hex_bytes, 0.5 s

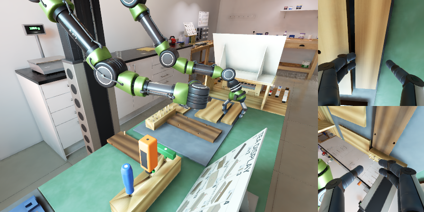R 124 348 738, -15 68 71, -38 63 -68, 35, tips 0 -26 145, 12 25 147, -12 25 147. L 435 500 859, 0 100 0, 79 0 -61, 69, tips 0 43 146, 12 -43 146, -12 -43 146. Base. Camera 534, -1 46 89, 100 1 0

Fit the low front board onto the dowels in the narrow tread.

808803806800800800B8380080080080080080080080080080783A8018008008007478008008008008008008008077FF800800800
